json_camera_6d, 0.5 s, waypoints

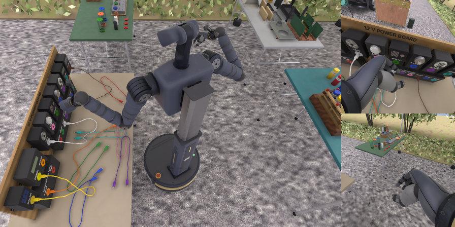R 184 -521 1512, -57 55 61, -20 -82 54, 13, tips 15 27 124, 16 67 126, 6 43 74, -10 40 66, -22 39 60. L -606 -69 1209, -26 -14 96, 86 -48 16, 13, tips 15 -27 125, 15 -68 126, 6 -43 74, -10 -40 66, -22 -39 59. Base. Camera 2057, 6 -56 -82
{"right": {"position": [0.184, -0.521, 1.512], "rotation": [-0.798, -0.182, -0.575, -0.204, -0.816, 0.541], "gripper": 0.013, "thumb": [0.015, 0.027, 0.124], "index": [0.016, 0.067, 0.126], "middle": [0.006, 0.043, 0.074], "ring": [-0.010, 0.040, 0.066], "little": [-0.022, 0.039, 0.060]}, "left": {"position": [-0.606, -0.069, 1.209], "rotation": [-0.438, -0.865, -0.245, 0.862, -0.481, 0.159], "gripper": 0.013, "thumb": [0.015, -0.027, 0.125], "index": [0.015, -0.068, 0.126], "middle": [0.006, -0.043, 0.074], "ring": [-0.010, -0.040, 0.066], "little": [-0.022, -0.039, 0.059]}, "base": [0.000, 0.000, 0.000]}

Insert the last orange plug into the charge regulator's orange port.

{"right": {"position": [0.186, -0.521, 1.512], "rotation": [-0.798, -0.182, -0.575, -0.203, -0.817, 0.540], "gripper": 0.013, "thumb": [0.015, 0.027, 0.124], "index": [0.016, 0.067, 0.125], "middle": [0.006, 0.043, 0.074], "ring": [-0.010, 0.040, 0.066], "little": [-0.021, 0.039, 0.060]}, "left": {"position": [-0.606, -0.072, 1.211], "rotation": [-0.438, -0.865, -0.245, 0.862, -0.481, 0.161], "gripper": 0.014, "thumb": [0.015, -0.027, 0.125], "index": [0.015, -0.068, 0.126], "middle": [0.006, -0.043, 0.074], "ring": [-0.010, -0.040, 0.066], "little": [-0.021, -0.039, 0.059]}, "base": [0.000, 0.000, 0.080]}
